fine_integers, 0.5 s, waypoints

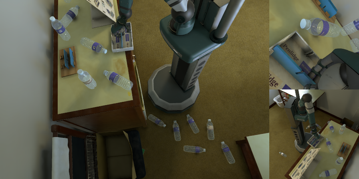R 327 -289 1003, -26 -7 -96, 86 -47 -20, 12, tips 15 33 124, 21 60 125, 4 60 125. Base. Camera 534 508 2001, -8 -36 -93, -86 49 -12
32728,-28874,100300,-26016,-15774,3974,1204,1538,3313,12414,2139,6023,12505,384,6012,12529,0,0,0

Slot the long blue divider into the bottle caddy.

32574,-29174,100136,-27256,-7957,543,1218,1543,3307,12411,2136,5986,12499,388,5976,12516,29,0,-1
